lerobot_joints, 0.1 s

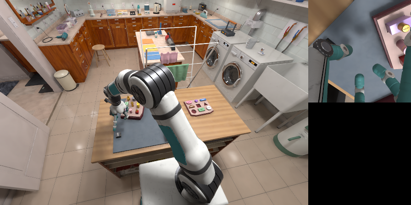R joints -34 35 96 0 48 128, 532 313 137, 0 0 -100, -8 -100 0, 48, tips 0 -32 147, 110 -36 132, 19 26 146, -19 26 146, -111 -36 131. Torso joints 756. Base. Camera 19 174 839, 64 -13 -76, -19 -98 0
{"j1.pos": -33.5, "j2.pos": 35.2, "j3.pos": 96.4, "j4.pos": -0.3, "j5.pos": 48.3, "j6.pos": 128.2, "grip.pos": 31, "thumb_x.pos": 0.0, "thumb_y.pos": -32.1, "thumb_z.pos": 146.5, "index_x.pos": 109.6, "index_y.pos": -35.7, "index_z.pos": 132.2, "middle_x.pos": 18.9, "middle_y.pos": 26.0, "middle_z.pos": 146.4, "ring_x.pos": -19.1, "ring_y.pos": 26.0, "ring_z.pos": 146.3, "little_x.pos": -111.1, "little_y.pos": -35.8, "little_z.pos": 130.9, "t1.pos": 756.0, "forward.pos": 0.0, "left.pos": 0.0, "turn_left.pos": 0.0}

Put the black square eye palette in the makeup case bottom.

{"j1.pos": -38.5, "j2.pos": 33.4, "j3.pos": 101.4, "j4.pos": 0.2, "j5.pos": 45.5, "j6.pos": 128.4, "grip.pos": 31, "thumb_x.pos": 0.0, "thumb_y.pos": -32.2, "thumb_z.pos": 146.5, "index_x.pos": 113.3, "index_y.pos": -36.6, "index_z.pos": 128.4, "middle_x.pos": 18.3, "middle_y.pos": 25.7, "middle_z.pos": 146.4, "ring_x.pos": -19.2, "ring_y.pos": 26.0, "ring_z.pos": 146.3, "little_x.pos": -113.1, "little_y.pos": -36.3, "little_z.pos": 128.8, "t1.pos": 755.9, "forward.pos": 0.0, "left.pos": 0.2, "turn_left.pos": 0.0}
